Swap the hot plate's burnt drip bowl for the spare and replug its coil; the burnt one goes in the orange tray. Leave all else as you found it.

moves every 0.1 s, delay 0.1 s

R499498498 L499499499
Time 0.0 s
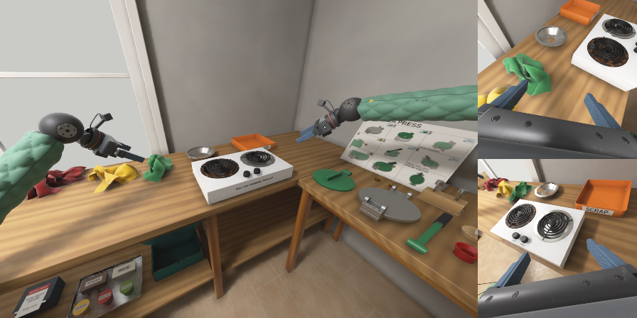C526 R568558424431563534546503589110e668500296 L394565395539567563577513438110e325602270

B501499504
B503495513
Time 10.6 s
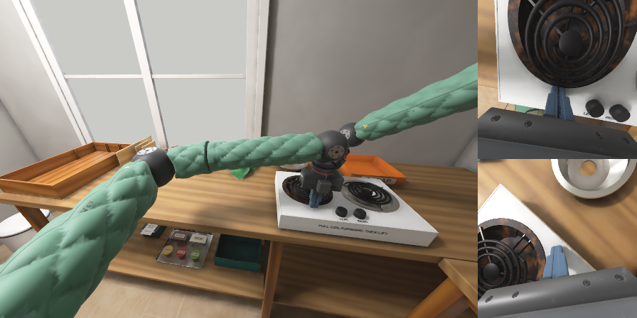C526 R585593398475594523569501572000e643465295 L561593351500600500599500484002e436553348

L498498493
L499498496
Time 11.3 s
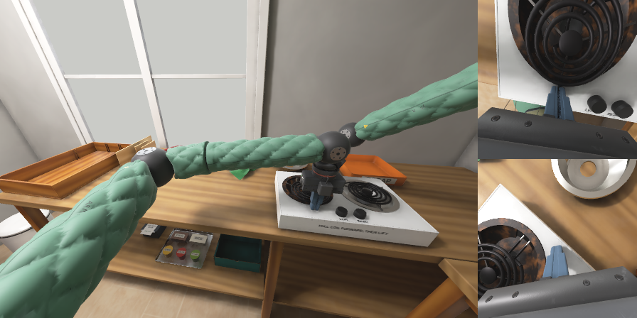C526 R585593398475594524569500572000e643465294 L561593348500600499599500484002e436553348

R500493498 L488468496502500500500e490476499
R500487498e500500501 L477468501504500499500e476460496
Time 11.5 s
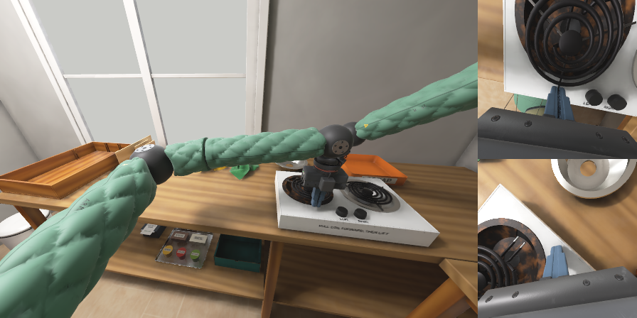C526 R585593398475594523569501572000e642464293 L560587347500600499599500484002e435551347

R498483498 L465476513505500499500e465467495
R497483497 L456487525507500499500e458485494
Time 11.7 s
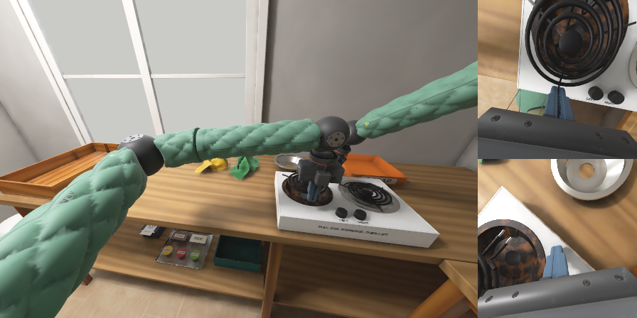C526 R584591397475594524569500572000e642463291 L554581347501600503599500484002e430542346

R497484499 L453493532507500499500e456497494
R496487499500500500526 L453495533507500499500e457501493
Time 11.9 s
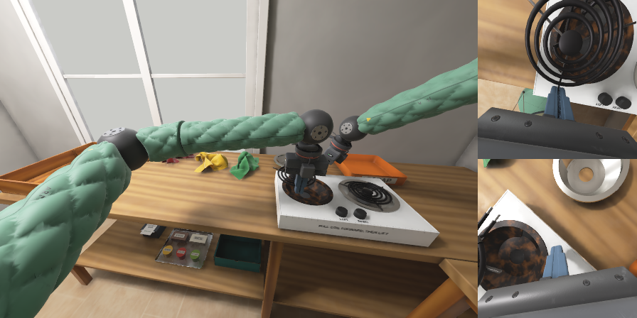C526 R584587397475594524569500572000e642462290 L544579354502600507599500484002e421538345

R495490498500498498500e501503506 L454494533507500499500e458500491
R494493497501495496500e501505508 L455494532508500499500e459500490
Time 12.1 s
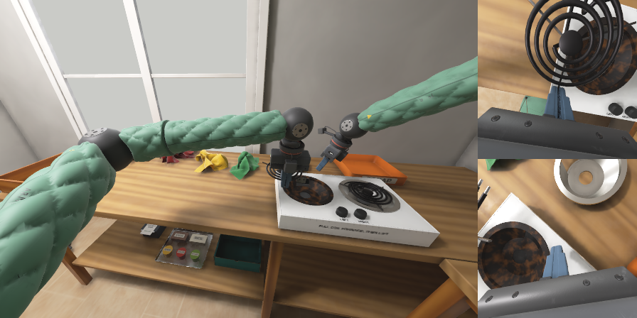C526 R584585397476594524569500572004e642462288 L535578361503599511599499484002e411538343

R492495497502491493500e500505511 L454493532508500499500e460501489
R490497496503488490500e499506514 L454493531507499499500e462502488
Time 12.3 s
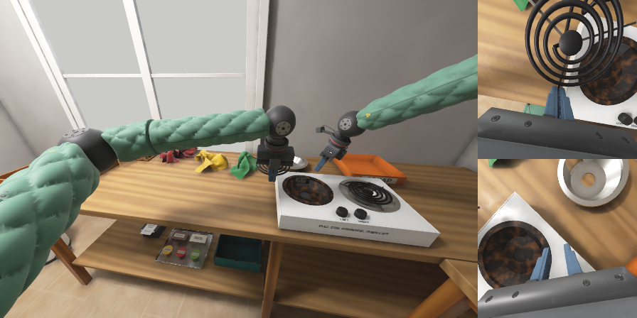C526 R582584397478595523566497575026e642461288 L525577368503599517599499484002e402537341

R487499496503486488500e502510516 L454493532507499499500
R485501496503486488500e505514518 L457494530507500499500
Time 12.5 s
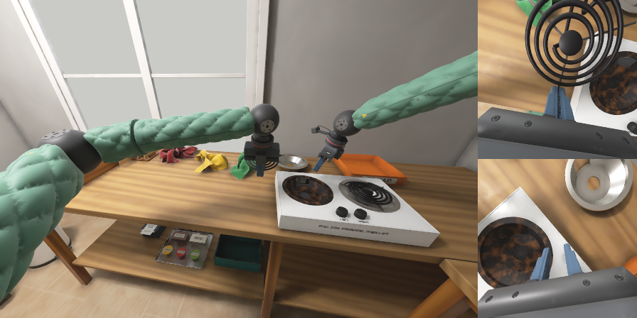C526 R580583396483596524558490581026e642462289 L515576375504598521599499484002e393537338

R484502496504485488500e507517520 L462494526507500499500
R484501496504485488500e500510520 L469495521506500499500
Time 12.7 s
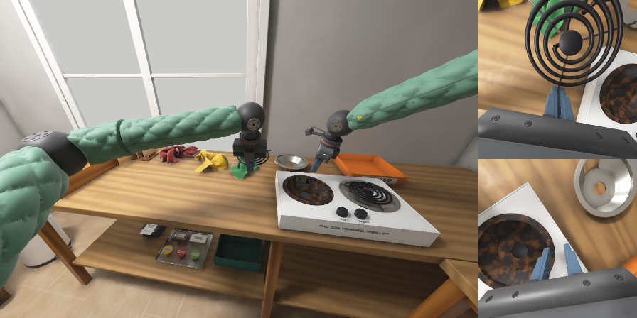C526 R577584396489596524548484586026e643463291 L507575382505597526599499484002e386537335

R484501496503486488500e494506522 L478495514504500500500
R485501496503487489500e495507521 L486497508
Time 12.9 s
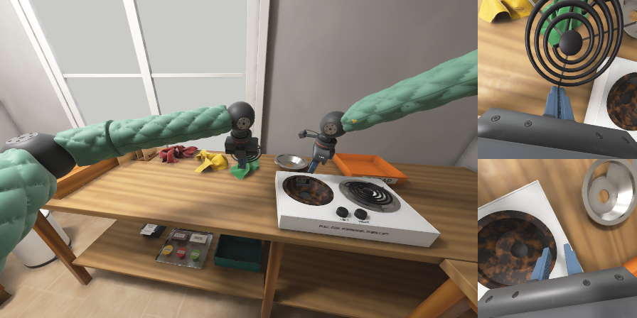C526 R574584395495596526536477590026e643465294 L501575386505596529599499484002e380537332

R487501497503488490500e501513520 L492497504502500500500
R490500497502491493500e504515518
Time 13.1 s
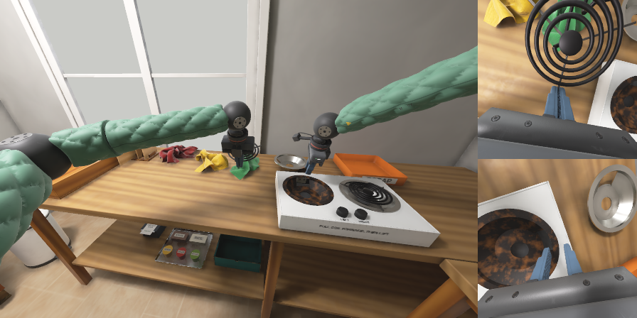C526 R571585395501596528525473593026e643466296 L499575388505595529599500484002e378537331

R492500497502494495500e500509515
R494499498501496496500
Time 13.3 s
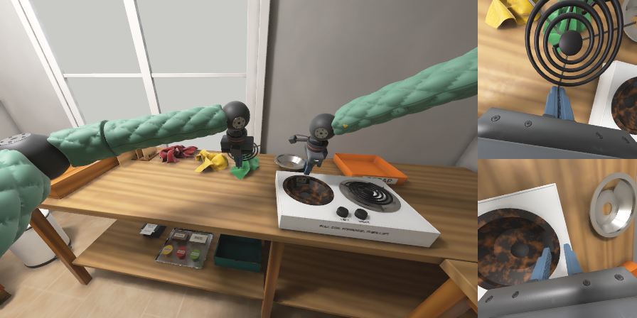C526 R569585394503596529518471594026e644468298 L498574388505595530599500484002e377537331

R497498499501498498500
hold
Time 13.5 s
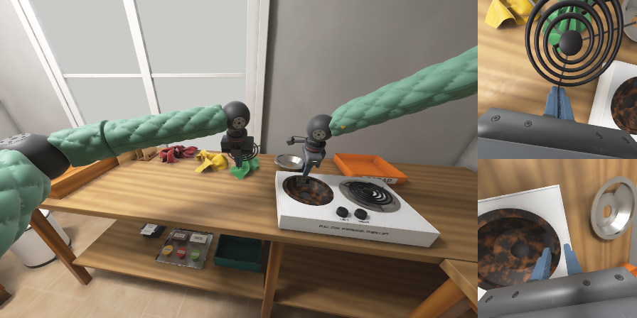C526 R568586394505595530515470594026e643468300 L498574388505595530599500484002e377537331

hold
hold
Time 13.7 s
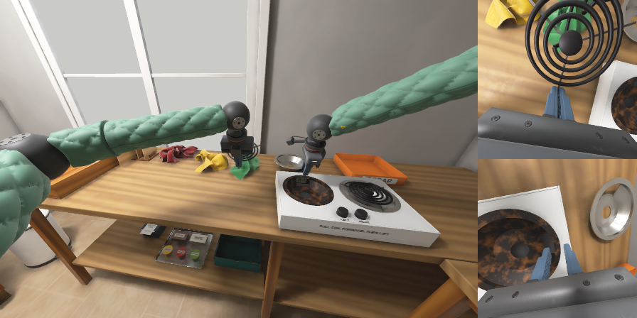C526 R568585394505595531515469594026e643468300 L498574388505595530599500484002e377537331

hold
R499498498
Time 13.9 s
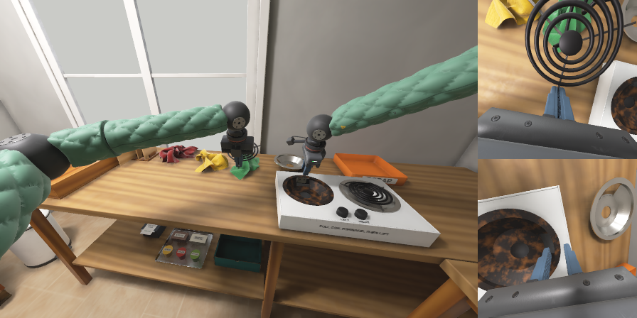C526 R568585394505595531515469594026e643468300 L498574388505595530599500484002e377537331

hold
hold
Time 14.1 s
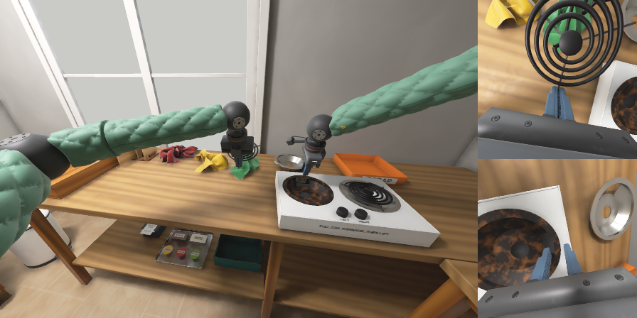C526 R568585394505595531515469594026e643468300 L498575388505595530599500484002e377537331

R500506501500499500500
R501513502
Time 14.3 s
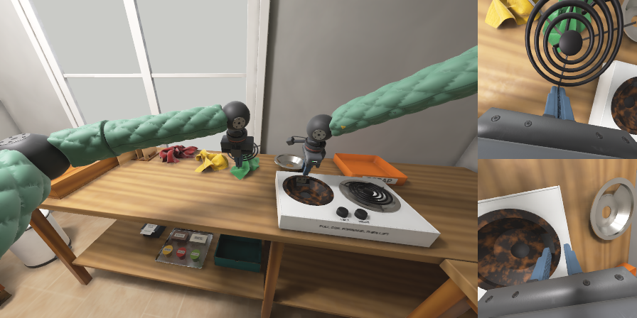C526 R568586394505595531515469594026e643468300 L498574388505595530599500484002e377537331

R501516503
R500514503
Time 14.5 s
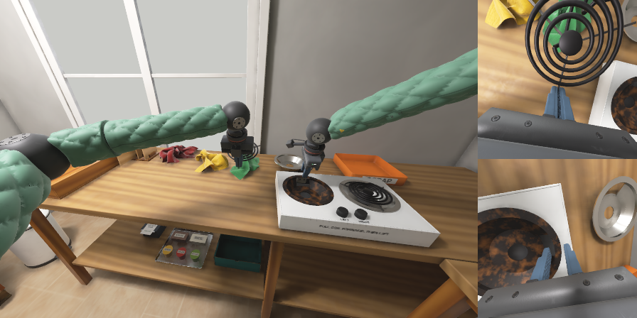C526 R569589395505595530514469594026e643469302 L498575388505595530599500484002e377537331

R500511502
R500508501
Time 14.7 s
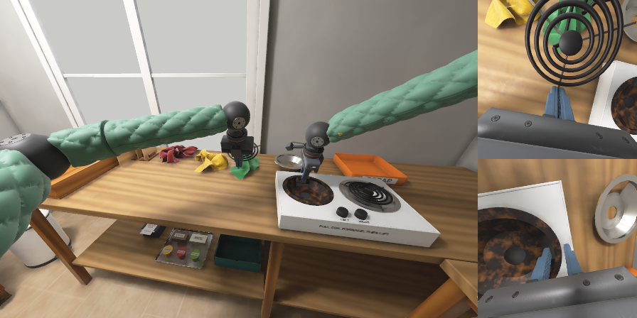C526 R569593396505595530514469594026e642470304 L498575388505595530599500484002e377537331

R500503500
hold
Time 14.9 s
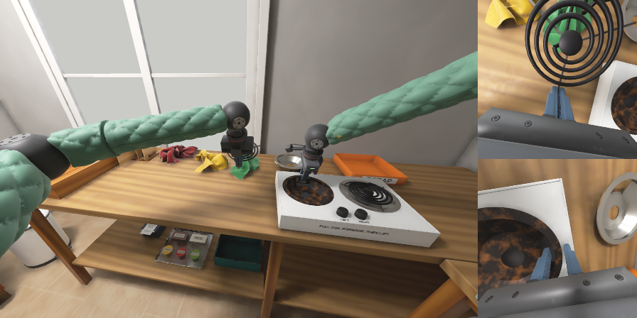C526 R569594396505595530515469594026e642471305 L498575388505595530599500484002e377537331

hold
R499498499500500500474
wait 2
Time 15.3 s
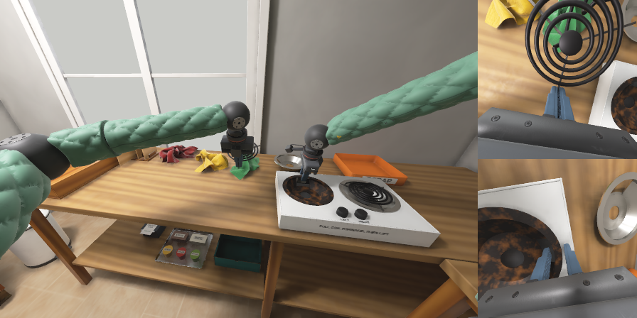C526 R569594396505595530515469594026e642471306 L498574388505595530599500484002e377537331

hold
hold
hold
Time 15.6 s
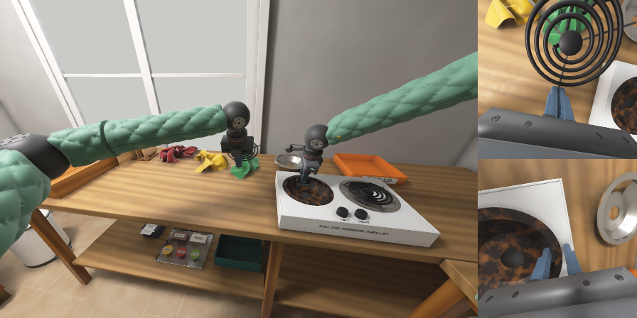C526 R569594396505595530515469594026e642471306 L498575388505595530599500484002e377537331

R500499498
hold
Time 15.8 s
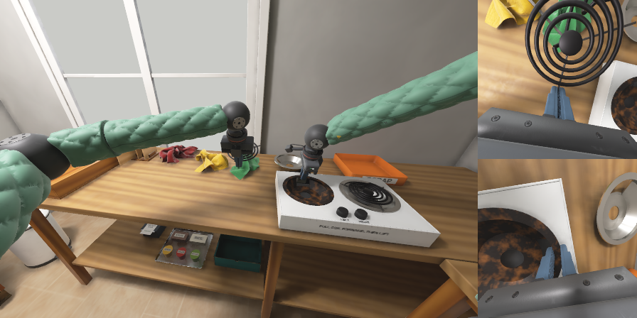C526 R569594397505595530515469594014e642471306 L498575388505595530599500484002e377537331

hold
hold
R500487499
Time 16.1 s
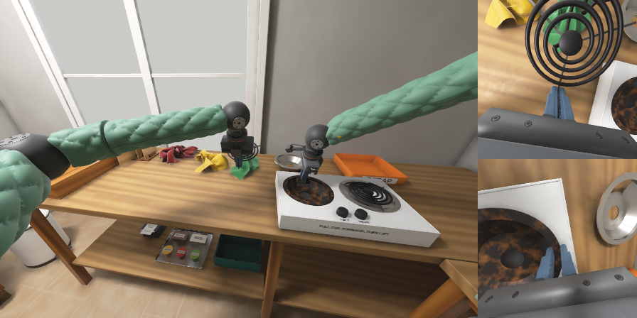C526 R569594396505595531515469594014e642471306 L499575388505595530599500484002e377537331

R501473500
R508459504
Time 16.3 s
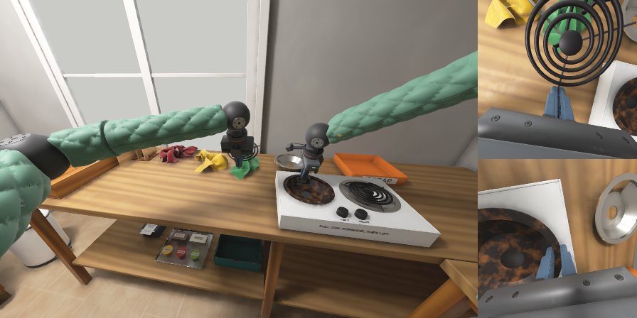C526 R569591396505595531514469594014e642471305 L499575388505595530599500484002e377537331

R518454509
R531465517e513507488
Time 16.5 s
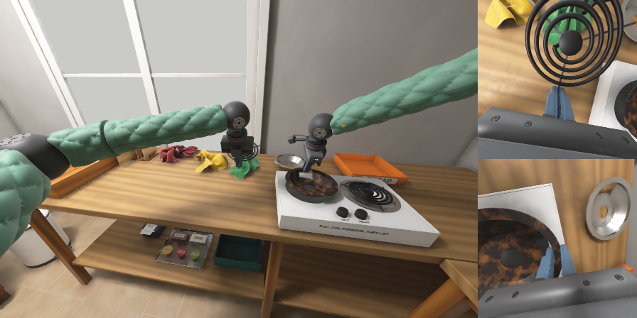C526 R571583398504595530514469594014e645470300 L499574388505595530599500484002e377537331

R542480524
R548493527
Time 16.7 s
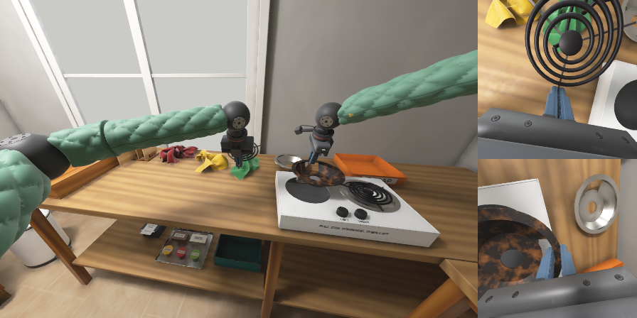C526 R579576402504595530514469594014e648471296 L499574388505595530599500484002e377537331

R550497528
R550498527
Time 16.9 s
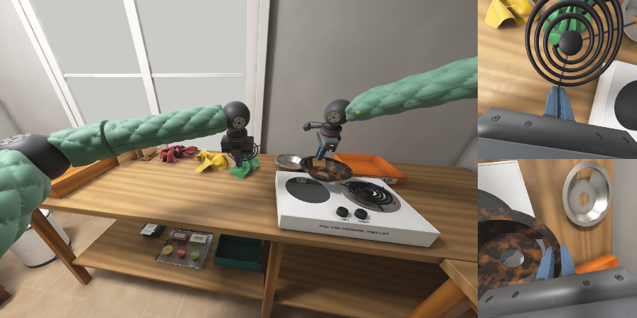C526 R589576408504595530514470594014e652475294 L498574388505595530599500484002e377537331

R549497527
R548497527
